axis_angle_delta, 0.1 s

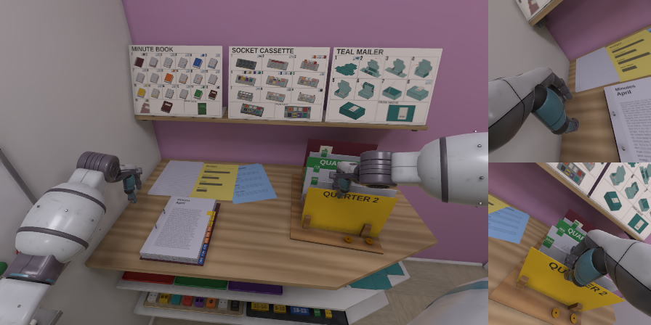R 502 -599 216, 11 -9 -99, 79 -60 14, 0, tips 21 48 153, 34 65 154, 8 65 155. L 896 64 157, 6 -2 -100, -98 20 -6, 52, tips 21 -22 153, 30 -94 154, 6 -94 154. Base. Head -26 34. Camera 124 -39 736, 75 -36 -56, -44 -90 0

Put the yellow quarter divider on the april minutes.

right position: 0.4 0.6 0.6; rotation: 0.14 -0.28 -0.95 0.1; gripper: 0.0; thumb: 0.3 2.2 -0.9; index: -0.2 -0.9 -0.4; middle: -0.1 -1.2 -0.6
left position: 0.0 0.0 0.0; rotation: 0.08 0.47 -0.88 0.1; gripper: 5.2; thumb: 0.0 0.0 0.0; index: 0.0 0.0 0.0; middle: 0.0 0.0 0.0
base: 0.0 0.0 0.0
